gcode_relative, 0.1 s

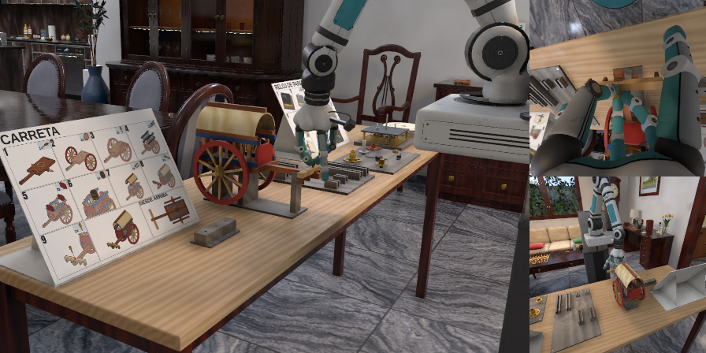R 444 44 953, 9 -18 -98, 92 39 1, 5, tips 0 -11 146, 93 -30 144, 6 8 146, -6 9 146, -89 -29 145. Base. Camera -82 1272 1276, 46 -85 -27, -88 -48 3

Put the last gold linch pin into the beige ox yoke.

G91 G1 X0.4 Y-0.4 Z-2.1 A0.0 B0.0 C0.0 S3.9
